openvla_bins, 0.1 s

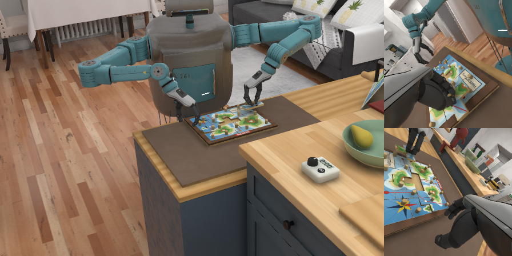R -16 -29 1916, 6 89 46, 83 21 -51, 50, tips 15 14 124, 24 79 125, 7 80 125. L 257 -111 2037, 7 88 48, 92 -23 30, 4, tips 15 -38 125, 24 -56 125, 6 -58 125. Base. Camera 968, -6 -88 -48

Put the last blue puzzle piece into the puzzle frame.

107 128 124 128 128 128 134 128 128 128 128 128 128 128 128 128 112 134 119 128 127 128 0 128 128 128 128 128 128 128 128 128 128 128 128
